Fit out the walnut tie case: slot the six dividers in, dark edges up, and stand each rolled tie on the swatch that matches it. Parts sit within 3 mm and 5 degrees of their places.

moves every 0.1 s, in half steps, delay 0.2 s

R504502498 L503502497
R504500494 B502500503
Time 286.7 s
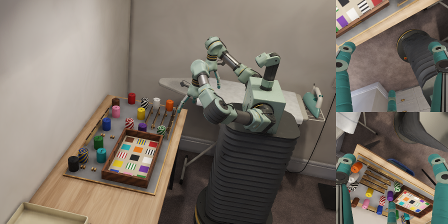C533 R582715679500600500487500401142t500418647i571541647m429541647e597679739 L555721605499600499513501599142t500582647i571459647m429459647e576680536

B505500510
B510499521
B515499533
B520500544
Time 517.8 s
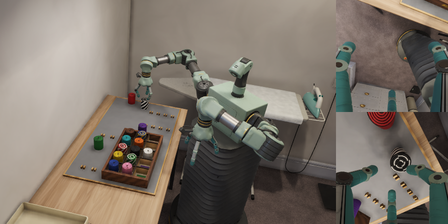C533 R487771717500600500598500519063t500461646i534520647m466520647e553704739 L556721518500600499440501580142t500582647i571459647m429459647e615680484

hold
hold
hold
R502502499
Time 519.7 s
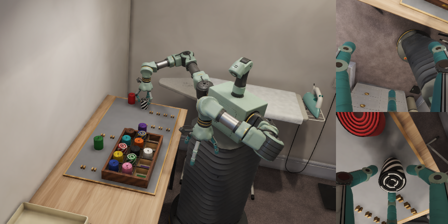C533 R487784722501600500598500519063t500461646i534520647m466520647e553707740 L556721518500600499440501580142t500582647i571459647m429459647e615680484

Rt500511500i489494500m510494500
Rt500508500i493496500m507496500
Rt500504498i495497498m505498498
R502494499t500507497i490494496m510495496
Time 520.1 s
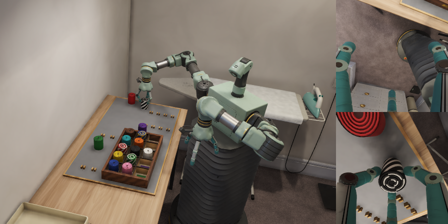C533 R487784722500600500598500519050t500468648i529517648m471516648e553707739 L556721518500600499440501580142t500582647i571459647m429459647e615680484

R502486499t500510495i486491493m513492494
R502474499t500510496i486492494e503500501
R504454498
R504438494501500502500i487493495m513494495
R505428482
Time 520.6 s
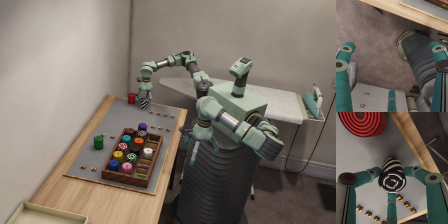C533 R487782722501600500598499519048t500468646i528516647m472516646e553706740 L556721518500600499440501580142t500582647i571459647m429459647e615680484

R506428466500498500500
R510440440500496500500
R514454416500494500500e482496495
R519468392500492500500e470504492
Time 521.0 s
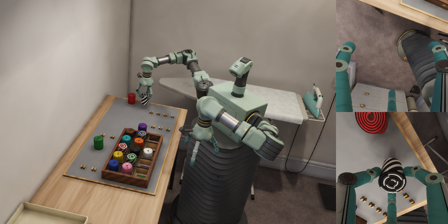C533 R488772719500600500598500519048t500468646i528516646m472516646e555703739 L556721518500600499440501580142t500582647i571459647m429459647e615680484

R521476378500490500500e458514491
R521482369500490500500
R522482366498490501500
R521484365498490501500
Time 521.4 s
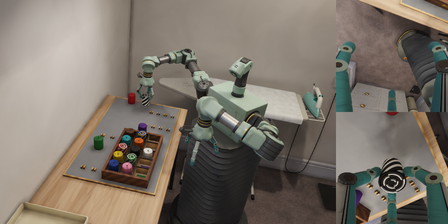C533 R490766703500600500597500523048t500468646i528516646m472516646e551703738 L556721518500600499440501580142t500582647i571459647m429459647e615680484

R522484366497490499500
R522484366499490498500
R522484366500490500500
R522484366500490500500
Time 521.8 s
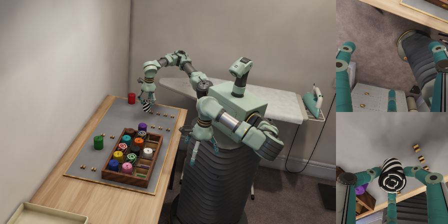C533 R493763681499600500596500529048t500468646i528516646m472516646e539706734 L556721518500600499440501580142t500582647i571459647m429459647e615680484

R521484365500490500500
R522484366499490498500
R521484365498490501500e379546382
R522482366498490501500e389538368
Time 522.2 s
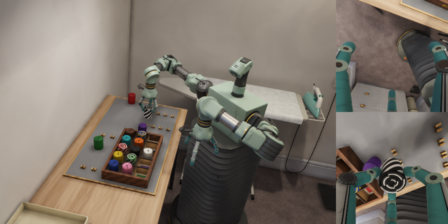C533 R496761658500600500594500535048t500468646i528516646m472516646e520712723 L556721518500600499440501580142t500582647i571459647m429459647e615679484

R522482366500490500500e398526364
R522482366500490500500
R522484366500490500500
R523486368498490501500
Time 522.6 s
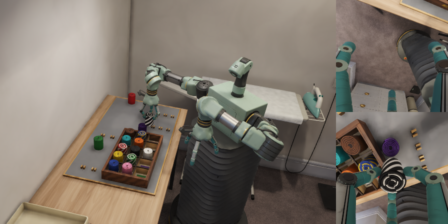C533 R499759636500600500592500540048t500468646i528516646m472516646e500719703 L556721518500600499440501580142t500582647i571459647m429459647e615679484

R521488374498492501500
R519496388500492500500
R516508407500494500500
R512524435
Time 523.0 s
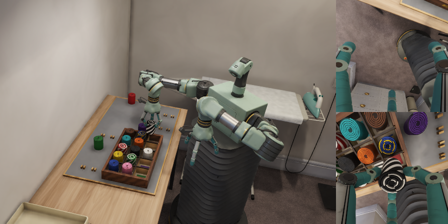C533 R502757613500600500589500545048t500468646i528516646m472516646e489720678 L556721518500600499440501580142t500582647i571459647m429459647e615679484

R508536461498496501500
R505540482
R504538494
R502526499
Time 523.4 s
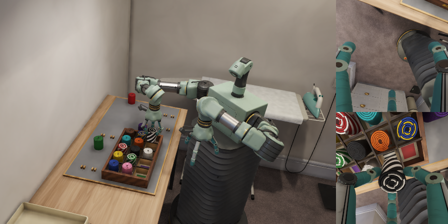C533 R504760600500600500588500548048t500468646i528516646m472516646e486723664 L556721518500600499440501580142t500582647i571459647m429459647e615679484

R503516501
hold
hold
hold
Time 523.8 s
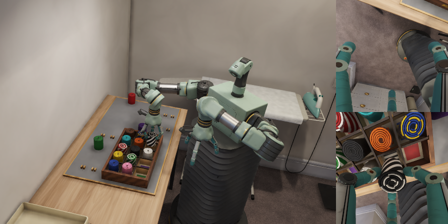C533 R504766599500600500587500549048t500468646i528516646m472516646e486726664 L556721518500600499440501580142t500582647i571459647m429459647e615679484

Ri487491495m513494496
hold
hold
R501500502
R501502502
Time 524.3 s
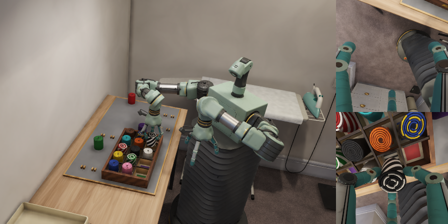C533 R504766599500600500587500549048t500468646i528516646m472516646e486727664 L556721518500600499440501580142t500582647i571459647m429459647e615679484

R501508502501500497500
R500514500
R500526500
R501536502
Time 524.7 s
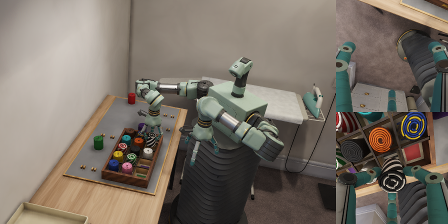C533 R504767599500600500587500549048t500468646i528516646m472516646e486727664 L556721518500600499440501580142t500582647i571459647m429459647e615679484

R501544502
R503550501
R503546501i486493495m512493496
R503540501
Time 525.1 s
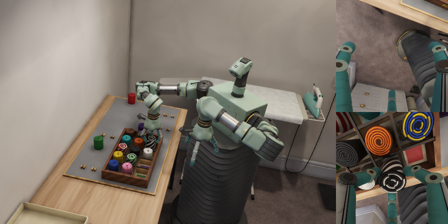C533 R504774599501600500587499549048t500468646i528516646m472516646e487731665 L556721518500600499440501580142t500582647i571459647m429459647e615679484

R501528502
R503516501
R503508501
hold
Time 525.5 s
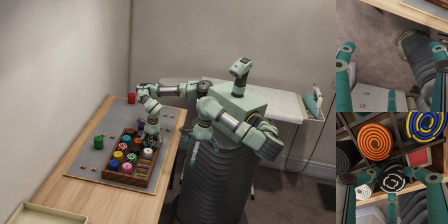C533 R504781599501600500587499549048t500468646i528516646m472516646e488735666 L556721518500600499440501580142t500582647i571459647m429459647e615679484

hold
Rt500507498i490494497m510495497
Rt500502499i497498499m503498499
Rt500499500i501500500m499500500
R502496499t500498500i502501500m498501500
R503488501t500497500i502502500m497502500
R501474502t500496500i503502500m496502500
R500458509t500495500i504503500m496503500
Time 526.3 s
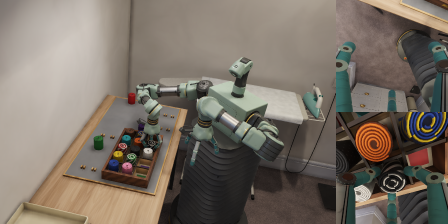C533 R504781599501600500587499549052t500467646i530517647m470516646e488736666 L556721518500600499440501580142t500582647i571459647m429459647e615679484

R496448520i503502500
R491448542i502501500
R482454566
R475468593
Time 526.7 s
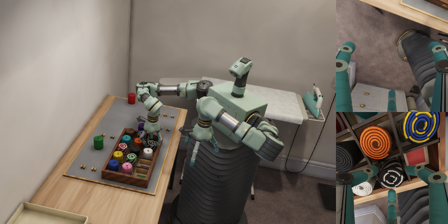C533 R503776600501600500587499548061t500461646i533520647m466519646e487732667 L556721518500600499440501580142t500582647i571459647m429459647e615679484

R467482614e536480620
R465492629t500499500
R463496634501500502500
R462496637
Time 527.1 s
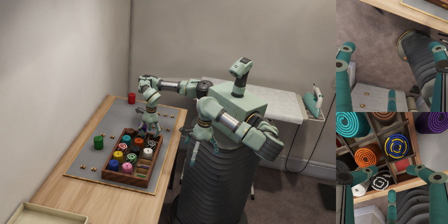C533 R499770614501600500587499549063t500461646i534520647m466520646e490727682 L556721518500600499440501580142t500582647i571459647m429459647e615679484

R461496635
R461498635
R463498634
R463498634
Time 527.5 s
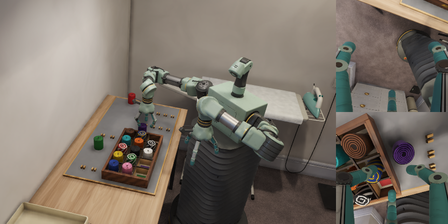C533 R493770636500600500587500549063t500460646i534520647m466520646e502722705 L556721518500600499440501580142t500582647i571459647m429459647e615679484

R463496634
R461496635
R461496635
R461496635
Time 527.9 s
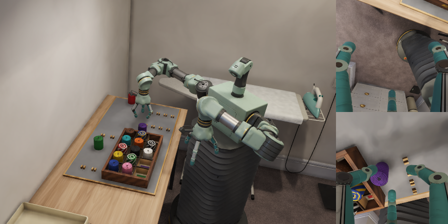C533 R486770659500600500587500549063t500460646i534520647m466520646e518714722 L556721518500600499440501580142t500582647i571459647m429459647e615680484

R463496634
R463496636e549476526
R463496634e540482519
R461496635e528490513
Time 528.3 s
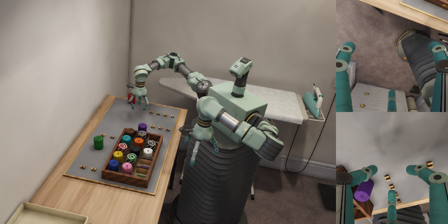C533 R479770682501600500587500549063t500460646i534520647m466520646e530707730 L556721518500600499440501580142t500582647i571459647m429459647e615680484

R461498635
R463498634
R464498633
R466500623
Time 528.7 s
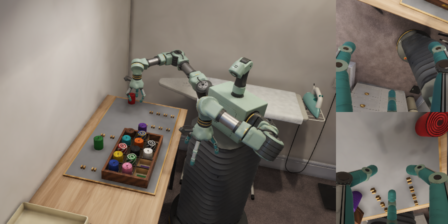C533 R472770705500600500587500548063t500460646i534520647m466520646e536704733 L556721518500600499440501580142t500582647i571459647m429459647e615680484

R470504611501500502500
R476508586
R483510563
R491508537
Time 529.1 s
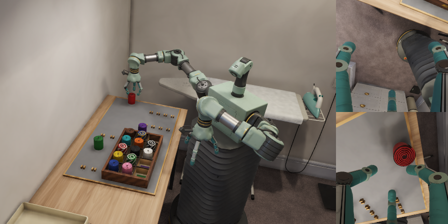C533 R466771726500600500587500548063t500460646i534520647m466520646e536703732 L556721518500600499440501580142t500582647i571459647m429459647e615680484

R497506517
hold
R503500501
hold
